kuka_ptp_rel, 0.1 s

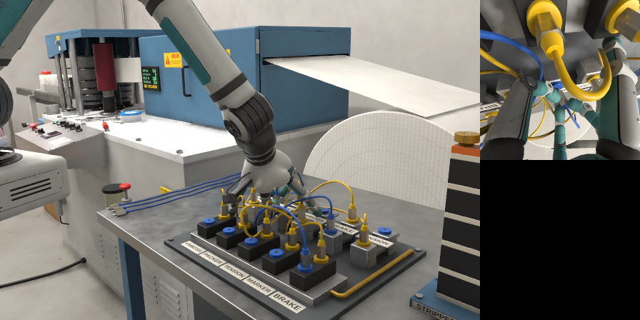R joints 58 33 114 63 34 -128, 457 -388 874, 56 6 -83, 79 26 55, 19, tips 0 -12 129, 97 -31 142, 12 16 133, -12 16 133, -90 -28 145. Torso joints 654. Base. Camera -289 -756 1189, 82 50 -26, 51 -86 -3

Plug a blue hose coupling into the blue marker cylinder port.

PTP_REL {A1 -0.07, A2 -0.16, A3 0.01, A4 0.12, A5 0.03, A6 0.05}
GRIP(4.6)
SET_thumb({thumb_x 0.0, thumb_y -1.1, thumb_z 1.1})
SET_index({index_x -2.1, index_y 0.6, index_z 1.5})
SET_ring({ring_x -0.7, ring_y 0.9, ring_z 1.0})
SET_little({little_x -1.2, little_y -0.8, little_z -1.1})
